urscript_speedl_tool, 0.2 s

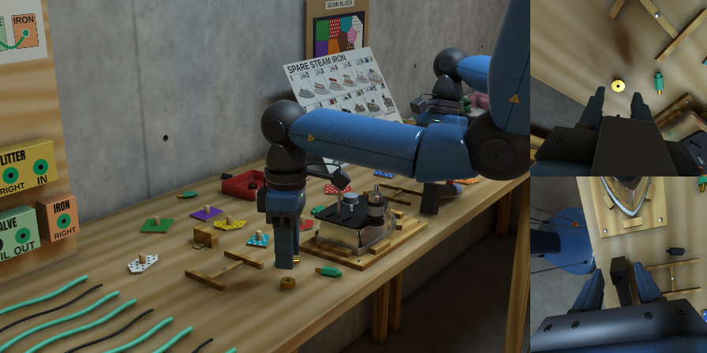R 343 441 1286, -17 96 -20, -76 0 65, 48. L 28 474 973, 1 100 0, 21 0 98, 44. Base. Camera 536, -1 33 95, 100 2 0

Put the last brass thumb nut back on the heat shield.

speedl(in_tool([0.000, 0.000, 0.000, 0.00, 0.00, 0.00]), a=5) # right
rq_move(124) # right
speedl(in_tool([-0.002, -0.003, 0.093, 0.00, 0.00, 0.00]), a=5) # left
rq_move(140) # left
set_base([0.000, 0.000, 0.00])
